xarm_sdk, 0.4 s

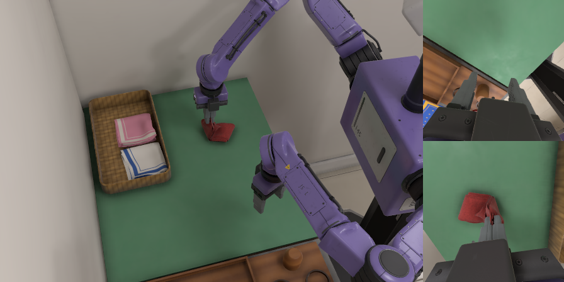R 504 -289 860, 4 0 -100, 100 6 4, 5. L 417 77 932, 0 0 -100, -87 -49 0, 59. Base. Camera 688 678 1976, -12 -61 -78, -98 19 1
right.set_servo_cartesian([503.5, -288.9, 860.3, 177.5, 0.0, 93.2])
right.set_gripper_position(42)
left.set_servo_cartesian([416.8, 77.3, 931.6, -179.9, 0.0, -61.0])
left.set_gripper_position(538)
base.move(0.0, 0.0, 0.0)

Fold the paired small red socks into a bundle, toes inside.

right.set_servo_cartesian([456.5, -290.9, 826.5, 168.0, -0.1, 93.1])
right.set_gripper_position(0)
left.set_servo_cartesian([417.0, 77.3, 931.4, -179.8, 0.0, -61.0])
base.move(-0.1, 0.0, 0.0)
